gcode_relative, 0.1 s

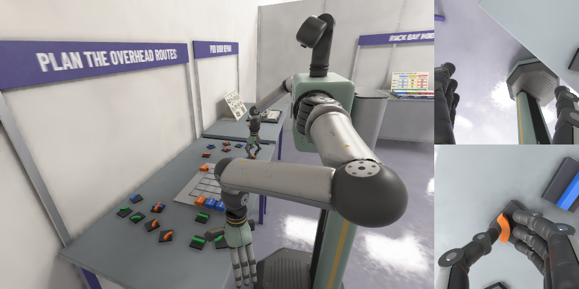R 349 -455 858, 4 2 -100, 89 45 4, 18, tips 0 -19 145, 23 17 146, 0 16 147, -23 17 147. L 276 461 963, -3 5 -100, 48 -88 -5, 126, tips 0 76 145, 23 -74 147, 0 -74 147, -23 -74 147. Base. Camera 182 893 1550, 28 -87 -41, -96 -28 -6

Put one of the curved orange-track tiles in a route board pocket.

T1 G91 G1 X0.3 Y0.6 Z-3.2 A0.0 B0.0 C0.0 S8.3
T1 M100 (thumb) 0.0 1.5 0.0
T1 M100 (index) 0.0 -1.6 0.0
T1 M100 (middle) 0.0 -1.9 0.0
T1 M100 (ring) 0.0 -1.6 0.0
